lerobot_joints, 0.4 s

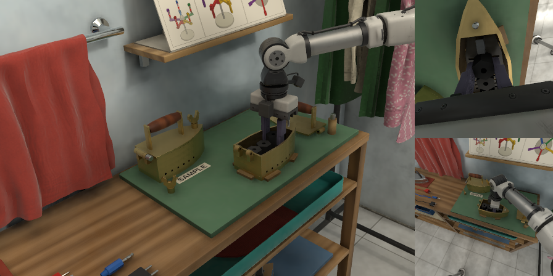R joints 14 90 -99 98 89 -81 -48, 669 299 77, 1 1 -100, -74 -67 -1, 32. Torso joints 617. Base. Camera -264 554 603, 88 -8 -47, -13 -99 -7
{"j1.pos": 14.0, "j2.pos": 90.5, "j3.pos": -98.6, "j4.pos": 98.5, "j5.pos": 88.8, "j6.pos": -80.9, "j7.pos": -47.6, "grip.pos": 29, "t1.pos": 616.7, "forward.pos": 0.0, "left.pos": 0.0, "turn_left.pos": 0.0}

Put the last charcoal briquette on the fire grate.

{"j1.pos": 13.7, "j2.pos": 89.7, "j3.pos": -100.0, "j4.pos": 97.9, "j5.pos": 87.9, "j6.pos": -79.6, "j7.pos": -44.9, "grip.pos": 43, "t1.pos": 620.4, "forward.pos": -0.1, "left.pos": 0.1, "turn_left.pos": 0.0}
